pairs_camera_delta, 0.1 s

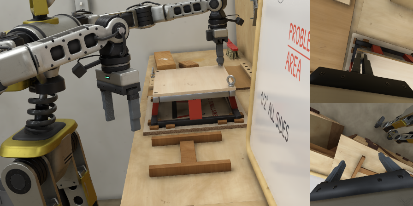R -75 40 1055, 9 96 28, -59 -17 79, 99. L 241 -159 1694, 10 95 29, 3 28 -96, 7. Base. Camera 492, -10 -95 -28

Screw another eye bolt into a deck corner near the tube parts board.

R: position x=+0 y=+0 z=+0 | L: position x=+0 y=+1 z=+0 rotation rx=+0.3 ry=+3.5 rz=+1.1 grip=+36 | base forward=+0 left=+0 turn_left=+0.0
